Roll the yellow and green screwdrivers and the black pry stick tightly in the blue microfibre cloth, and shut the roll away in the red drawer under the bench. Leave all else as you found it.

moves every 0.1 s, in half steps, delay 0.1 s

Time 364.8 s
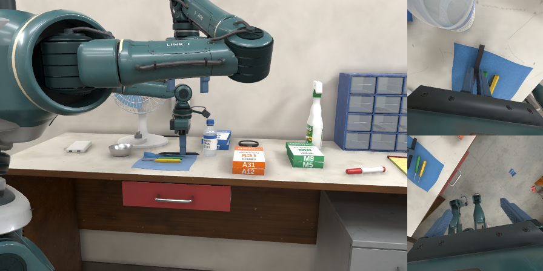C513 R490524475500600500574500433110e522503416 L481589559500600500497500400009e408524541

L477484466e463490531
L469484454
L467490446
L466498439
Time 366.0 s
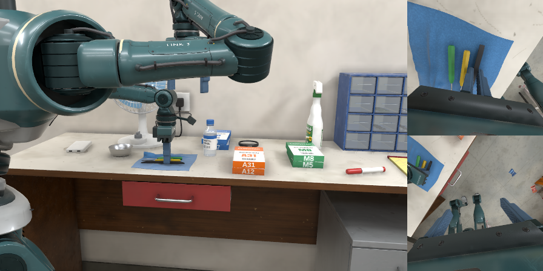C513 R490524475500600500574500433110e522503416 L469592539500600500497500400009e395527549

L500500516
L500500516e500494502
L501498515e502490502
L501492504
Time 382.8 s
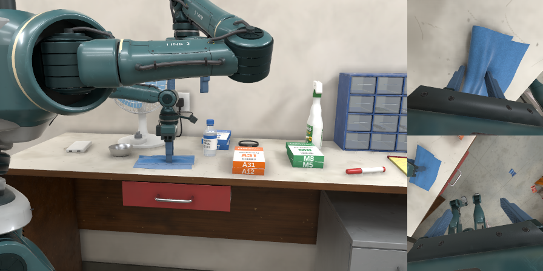C513 R490524475500600500574500433110e522503416 L470593550500600500501500400044e395526549

L500500500500500500497
hold
L500500500500500500497
hold
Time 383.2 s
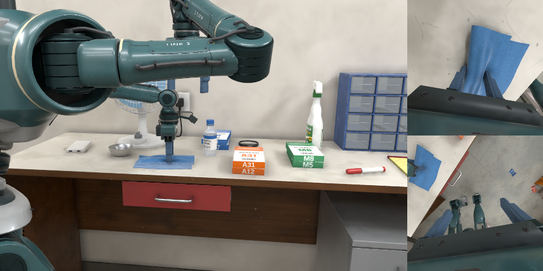C513 R490524475500600500574500433110e522503416 L470593550500600500501500400041e395526549

L500500500500500500497
hold
hold
hold
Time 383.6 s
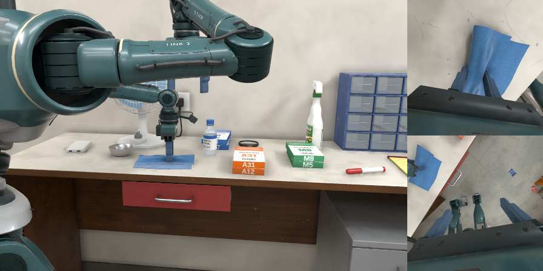C513 R490524475500600500574500433110e522503416 L470593550500600500501500400037e395526549

hold
hold
hold
hold
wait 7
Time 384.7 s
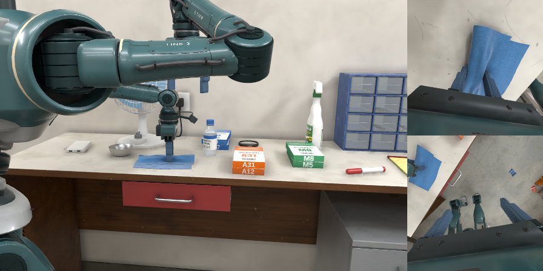C513 R490524475500600500574500433110e522503416 L470593550500600500501500400037e395526549

hold
hold
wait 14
L501488496510500500500
L502476492518500500500
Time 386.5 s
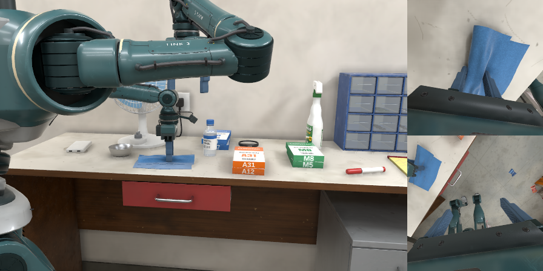C513 R490524475500600500574500433110e522503416 L470593550500600500501500400037e395526549

L500472490527500500500
L500476492531500501497
L501482494535500499500
L499490496541500501497
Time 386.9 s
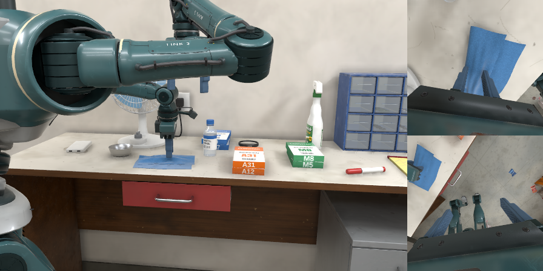C513 R490524475500600500574500433110e522503416 L470587549500598522501522402032e396522550

L500492498543500501500
L500492498539500500497
L500494500
L500498500506500501497
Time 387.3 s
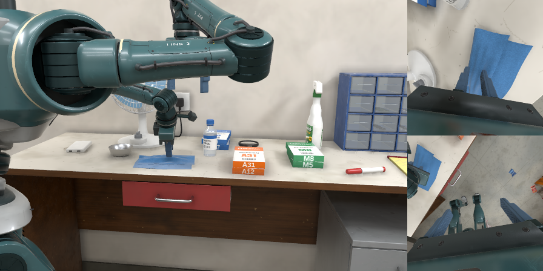C513 R490524475500600500574500433110e522503416 L470585548500588547501547412026e401520548

hold
L500500500500500500497
hold
L500500500500500500497
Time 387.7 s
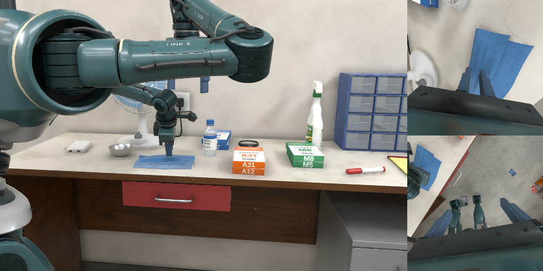C513 R490524475500600500574500433110e522503416 L470585548500587549501549413020e401520547

hold
L500500500500500500497
hold
L500500500500500500497
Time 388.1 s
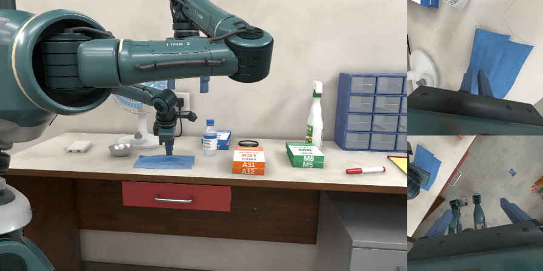C513 R490524475500600500574500433110e522503416 L470585548500587549501549413014e401520547

hold
L500500500500500500497
hold
L500500500500500500497
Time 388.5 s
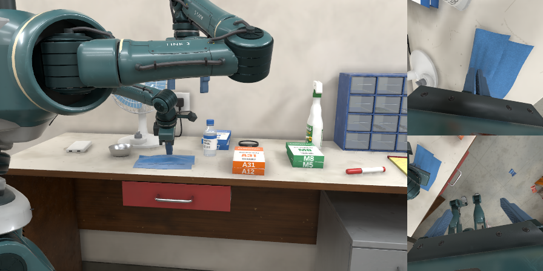C513 R490524475500600500574500433110e522503416 L470585548500587549501549413006e401520547

L500500498496500499495
L499498494484500500500
L498498489471500500500
L498496489465500501500
